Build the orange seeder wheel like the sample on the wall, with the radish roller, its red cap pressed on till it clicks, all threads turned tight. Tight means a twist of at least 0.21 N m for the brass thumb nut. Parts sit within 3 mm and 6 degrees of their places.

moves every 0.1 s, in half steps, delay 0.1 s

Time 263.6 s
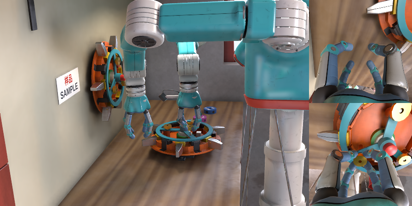C517 R528622569500600500580500561021t500483622i516500623m500517622r482500622e540554639 L486618550500600500562500578045t500529623i529500623m500471623r471500623e498527490

Ri483497491m502487494r516497492
R502498500i483497491m502487494r516497492
Ri484497492m502487494r516497492
R504500499502500501500i484497492m502487494r516497492
R504502499504500501500i483497491m502487494r516497492
R504504499i483497491m502487494r516497492
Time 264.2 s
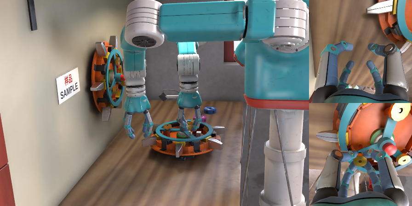C517 R528622569500600500580500561021t500483622i516500623m500517622r482500622e540554639 L486618550500600500562500578045t500529623i529500623m500471623r471500623e498527490

R502504500i483497491m502487494r516497492
R502506500i484497491m502487494r516497492
R501506498i484497491m502487494r516497492
R501506498i484497492m502487494r516497492
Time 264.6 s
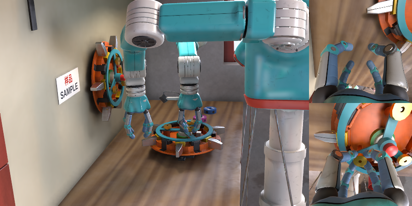C517 R528624569500600502580499560021t500483622i516500623m500517622r482500622e540555638 L486618550500600500562500578045t500529623i529500623m500471623r471500623e498527490

R502504500i484497492m502487494r516497492
R502502500i484497492m502487494r516497492
Rt500511495i483497491m502487494r516497492
Ri483497491m502487494r516497492
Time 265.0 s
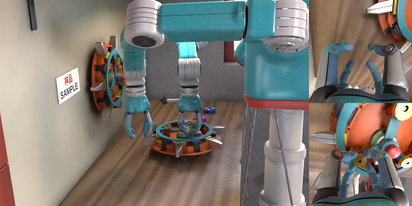C517 R528626569500600502580499561021t500483622i516500623m500517622r482500622e540556638 L486618550500600500562500578045t500529623i529500623m500471623r471500623e498527490

Ri484497492m502487494r516497492
Ri484497492m502487494r516497492
R502500500i484497492m502487494r516497492
R502504500500508500500i483497491m502487494r516497492
R502504500500548500500i483497491m502487494r516497492
R502502500500592500500i484497492m502487494r516497492
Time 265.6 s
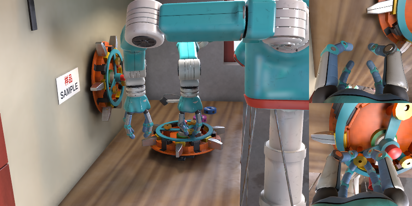C517 R528626569500600502581499559021t500483622i516500623m500518622r482500622e540557638 L486618550500600500562500578045t500529623i529500623m500471623r471500623e498527490

R501502498500614500500i484497492m502487494r515497492
R501500498500618498500i484497492m502487494r515497492
R501500498500620498500i484497492m502487494r515497493
R501500498500620500500i484497492m502487494r515497493
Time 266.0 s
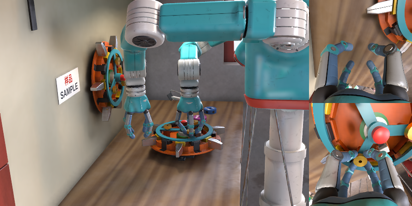C517 R529626569501600501599499488021t500483622i516500623m500517622r482500622e543563638 L486618550500600500562500578045t500529623i529500623m500471623r471500623e498527490

R501500498500620500500i484497492m502487494r515497493
R501500496500618500500t500510495i484497492m502487494r515497493
R501500496498618500500i484497492m502487494r515497493
R499500496498620500500i484497492m502487494r515497493
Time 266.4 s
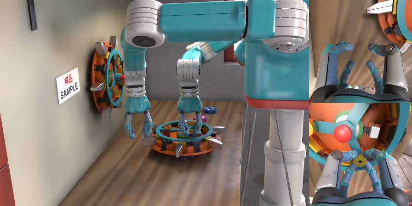C517 R529626569502600500554499416021t500483623i516500623m500517622r482500622e548572638 L486618550500600500562500578045t500529623i529500623m500471623r471500623e498527490

R499500496498620499500i484497492m502487494r515497493e536552487
R499500494500620498500i484497492m502487494r515497493
R499500494500620500500i483496492m502487494r515496493e529540485
R499498496498620500500i483496491m502488494r515496493e518524489
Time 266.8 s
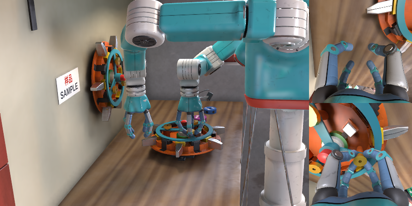C517 R529626569502600499470499405021t500483623i516500623m500517622r482500622e555582636 L486618550500600500562500578045t500529623i529500623m500471623r471500623e498527490

R499498496498620500500i483496491m502488494r515496493e509512496
R499500496498618500500i483496491m502488495r515496493e501502498
R499500496498618500500i483496491m502488495r515496493e501502496
R497500497498620499500i483496491m502488494r515496492e503504495
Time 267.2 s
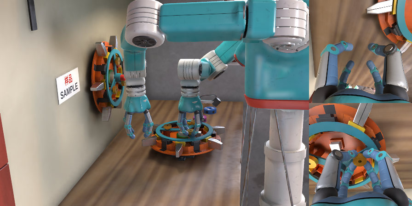C517 R529627569500600498408499462021t500482623i516500623m500517622r482500622e557585635 L486618550500600500562500578045t500529623i529500623m500471623r471500623e498527490

R497500497498620499500t500512494i483496491m502488494r515496492e501504496
R497500497500620500500i484496491m502488494r516496492e499500496 Le501494504
R499498496500618500500t500511495i484496492m502488495r516496493e497498497
R499498496498618500500i484496492m502488494r516496493e498498499
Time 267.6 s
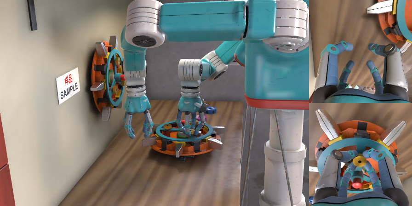C517 R529627569499600500417499556021t500483622i515500623m500517622r481500622e557585635 L486618550500600500562500578045t500529623i529500623m500471623r471500623e498527490

R497498497498620500500t500512494i484496492m502487494r516496492e508512490
R497500497498612500500t500509496i488497494m502490496r513497495
R499498496498574500500t500503499i496499499m501496499r504499499
R499498496500526500500t500499500i501500500m500501500r499500500
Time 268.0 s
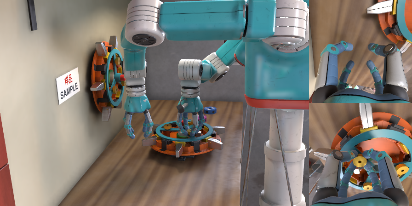C517 R529627569498600501477499597021t500483622i515500623m500518623r481500622e560588633 L486618550500600500562500578045t500529623i529500623m500471623r471500623e498527490

R499498496500464500500t500497500i502500500m500502500r498500500
R501494498500414498500t500496500i503500500m500503500r497500500e470464522
R502492500500392498500i503500499m500501499
R502492501500388498500i502500500r499500499
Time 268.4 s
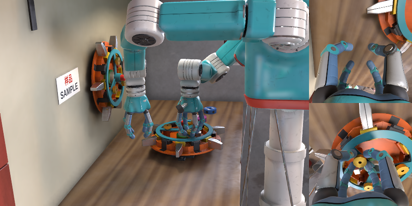C517 R528626569499600500450499587028t500480623i518500623m500521623r477500623e556583635 L486618550500600500562500578045t500529623i529500623m500471623r471500623e498527491

R504494501500388500500
R504496501500386502500t500499500i504500500m500501500r501500500
R502498501502386501500i504500500
R502498500502388500500t500498500m500501500
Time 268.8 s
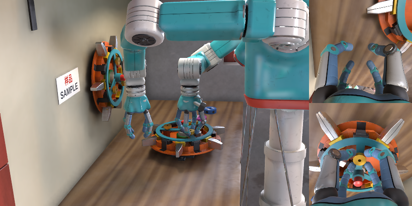C517 R529625569500600500405500531029t500479623i520500623m500522623r477500623e551576638 L486618550500600500562500578045t500529623i529500623m500471623r471500623e498527490

R502498500500388500500r500500501
R502498500500386500500
R502498501500386500500
R500498502500388500500e478456501
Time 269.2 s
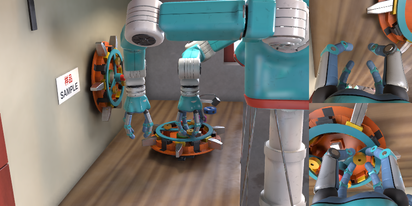C517 R529626569500600500420500441032t500477623i523500623m500522623r477500624e545566639 L486618550500600500562500578045t500529623i529500623m500471623r471500623e498527490

R502498500500388502500r500500499
R502498500500386502500
R502498500500386500500
R502496500500388500500
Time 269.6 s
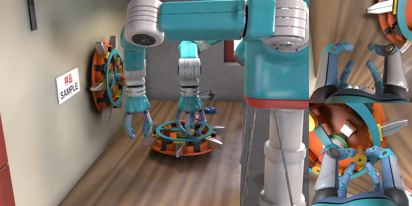C517 R529626569500600500491500400032t500477623i523500623m500522623r477500623e541557639 L486618550500600500562500578045t500529623i529500623m500471623r471500623e498527490

R502496500500388502500
R502498500500386502500
R502498501500386500500
R502498501500388500500
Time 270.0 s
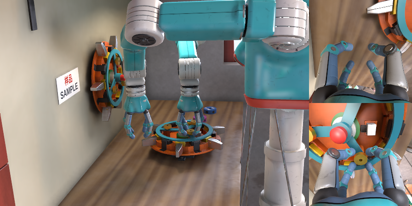C517 R529626569500600500560500420032t500477623i523500623m500522623r477500623e538552637 L486618550500600500562500578045t500529623i529500623m500471623r471500623e498527491

R502498500500388502500
R502496500500386502500
R502496500500386500500
R502498500500388500500
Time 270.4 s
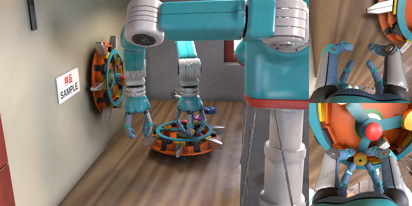C517 R529625569500600500600500491032t500477623i523500623m500522623r477500623e536546636 L486618550500600500562500578045t500529623i529500623m500471623r471500623e498527491

R502498500500388500500
R502498500500386500500t500503500i496500500m500497500r503500500
R502498501500386500500t500504500m500496500r504500500
R500496500499394502500i495500500r504500500
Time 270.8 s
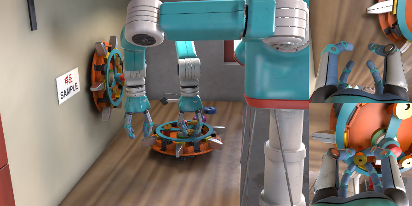C517 R529626569500600500573499568031t500477623i522500623m500522623r477500623e534540633 L486618550500600500562500578045t500529623i529500623m500471623r471500623e498527491

R502496500499430502500t500504500i495500500m500496500r504500500
R502498501500468500500t500499500i495500500m500498500r499500500
Rt500502499i496500498m500496499r505500498
Rt500507497i490500495m500491496r511500495
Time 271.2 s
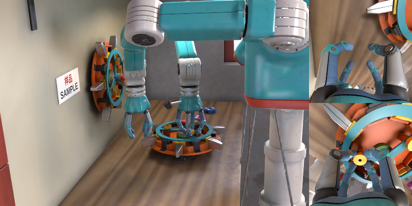C517 R528625569500600500528500596026t500480623i519500624m500519623r480500623e534537632 L486618550500600500562500578045t500529623i529500623m500471623r471500623e498527491

R504498499t500509496i489500494m500490495r512500494
Ri490500495m500492496r511500495
R504496499500508500500
R504496499500548500500
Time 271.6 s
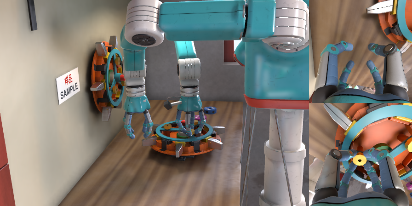C517 R528626569500600500528500596023t500480623i518500623m500517622r481500622e534537632 L486618550500600500562500578045t500529623i529500623m500471623r471500623e498527491

R504496499500592500500i489499495m500491496
R501496498500614500500t500509496i487499494m500490495r513499495
R501496498500620500500t500511495i486499493m500488494r514499494
R501496498500620500500i485499492r515499493
